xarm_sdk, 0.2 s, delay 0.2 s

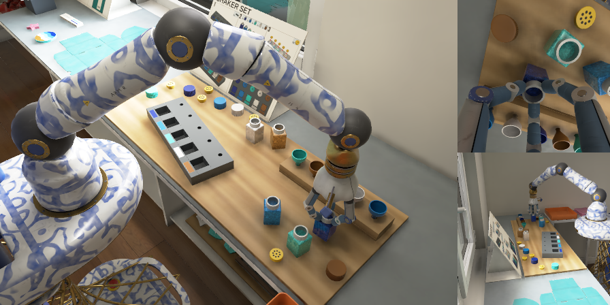R 464 -406 98, 1 0 -100, 10 99 0, 26, tips 0 -21 145, 18 10 146, -18 11 146. Base. Camera -40 -661 798, 47 55 -69, 75 -66 -2
arm.set_servo_cartesian([463.7, -406.3, 98.4, -180.0, 0.5, 174.2])
arm.set_gripper_position(154)
arm.move_thumb(0.0, -20.7, 145.4)
arm.move_index(18.2, 9.9, 145.6)
arm.move_middle(-18.1, 10.8, 145.6)
base.move(0.0, 0.0, 0.0)

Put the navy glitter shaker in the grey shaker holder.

arm.set_servo_cartesian([462.2, -356.3, 165.0, -179.9, 0.7, 172.1])
arm.set_gripper_position(65)
arm.move_thumb(0.0, -7.0, 139.6)
arm.move_index(1.2, 0.9, 136.6)
arm.move_middle(-0.3, -0.2, 135.9)
